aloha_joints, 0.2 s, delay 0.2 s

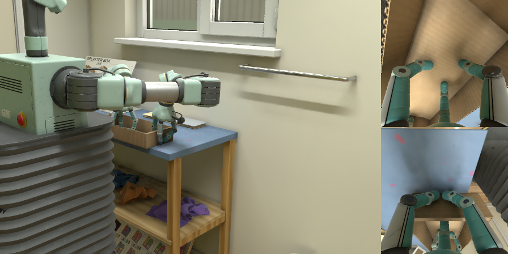R joints 87 30 -91 104 -117 92 76, 478 -72 25, 0 20 -98, -87 49 10, 12, tips 0 -20 145, 8 -2 147, -12 6 147. L joints 74 35 -73 106 -146 125 84, 481 162 16, 1 1 -100, 50 87 1, 55, tips 0 39 146, 29 -17 145, -29 -17 145. Torso joints 261. Base. Camera -593 -1152 483, 73 63 -26, 66 -75 2
[1.291, 0.616, -1.275, 1.853, -2.541, 2.190, 1.461, 0.39, 0.000, 0.039, 0.146, 0.029, -0.017, 0.145, -0.029, -0.017, 0.145, 1.523, 0.532, -1.596, 1.820, -2.045, 1.605, 1.326, 0.08, 0.000, -0.020, 0.145, 0.008, -0.002, 0.147, -0.012, 0.006, 0.147, 0.261, 0.000, 0.000, 0.000]

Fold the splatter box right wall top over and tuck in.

[1.271, 0.615, -1.276, 1.844, -2.539, 2.175, 1.456, 0.45, 0.000, 0.040, 0.146, 0.034, -0.020, 0.147, -0.034, -0.020, 0.146, 1.559, 0.481, -1.639, 1.796, -2.070, 1.656, 1.336, 0.16, 0.000, 0.003, 0.132, -0.027, -0.016, 0.118, 0.020, -0.012, 0.121, 0.261, 0.000, 0.000, 0.000]
